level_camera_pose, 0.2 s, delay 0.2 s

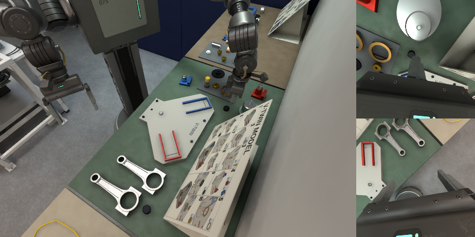R -357 506 401, 19 91 -36, -88 0 -47, 110. L 223 619 549, 0 100 0, -33 0 -94, 0. Base. Camera 705, -2 81 59, 100 3 0
R411627350519591464412500453110 L556655387500600500467500406000 B500500500

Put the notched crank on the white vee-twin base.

L558654387500600500472500404040
